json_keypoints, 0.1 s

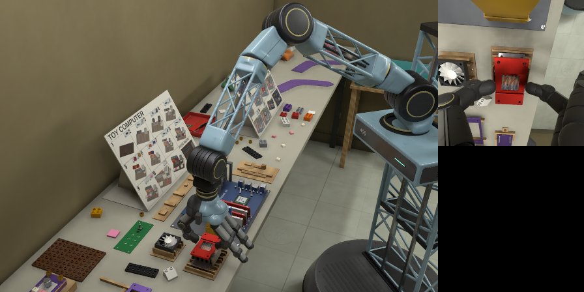R 793 140 60, 0 0 -100, -77 64 0, 51, tips 0 -38 160, 30 122 159, 0 36 162, -30 125 157. Camera 1098 1171 1015, -27 -82 -50, -95 30 1
{"arm": {"points": [793.7, 140.5, 180.3, 820.5, 117.6, 60.3, 765.9, 162.6, 60.3], "thumb": [0.0, -38.3, 159.8], "index": [30.3, 122.2, 159.3], "middle": [0.0, 35.7, 162.3], "ring": [-30.3, 124.5, 157.2]}}

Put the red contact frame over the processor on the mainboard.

{"arm": {"points": [793.6, 141.1, 173.9, 820.5, 118.2, 53.9, 765.9, 163.3, 53.9], "thumb": [0.0, -38.0, 159.2], "index": [30.3, 125.1, 156.4], "middle": [0.0, 35.7, 161.9], "ring": [-30.3, 123.6, 157.8]}}
